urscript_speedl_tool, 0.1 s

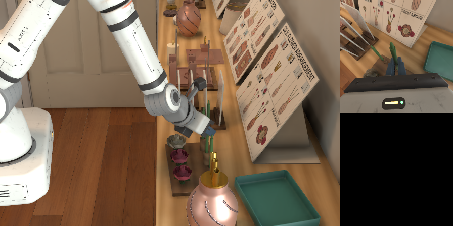R 103 735 1174, 55 69 48, 66 0 -75, 6. Base. Camera 1613, 0 50 87, 100 0 0

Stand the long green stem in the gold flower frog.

speedl(in_tool([0.072, 0.000, -0.065, 0.00, 0.00, 0.00]), a=5)
rq_move(254)
set_base([0.000, 0.000, 0.00])
